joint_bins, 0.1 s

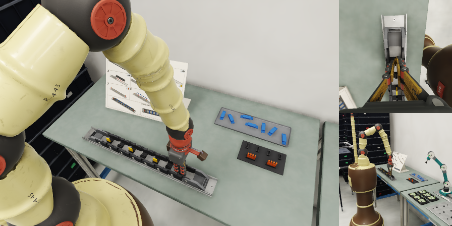R joints 21 5 50 110 2 15 -113, 378 -129 44, 0 1 -100, -100 0 0, 6. Torso joints 313. Base. Camera 37 -313 824, 56 35 -75, 45 -89 -8

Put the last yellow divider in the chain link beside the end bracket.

128 128 128 128 128 128 128 35 128 128 128 128
